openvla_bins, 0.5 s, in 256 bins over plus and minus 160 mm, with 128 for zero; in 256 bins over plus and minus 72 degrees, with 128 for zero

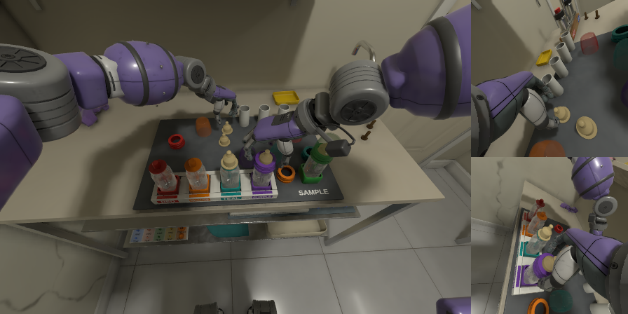R 74 4 426, 1 61 80, -92 -32 25, 60, tips 15 9 124, 24 85 125, 6 85 125, -10 41 66. L -33 -143 628, 0 60 80, -72 56 -42, 42, tips 15 -18 124, 24 -76 126, 7 -76 125, -10 -40 66. Base. Head -3 53. Camera 488, 0 -61 -80

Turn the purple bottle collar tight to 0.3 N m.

128 128 128 128 90 77 160 128 128 128 128 128 128 128 128 128 128 128 128 128 128 128 128 128 128 112 128 128 128 128 128 128 128 128 128 128 128 128 128 128 128 128 128
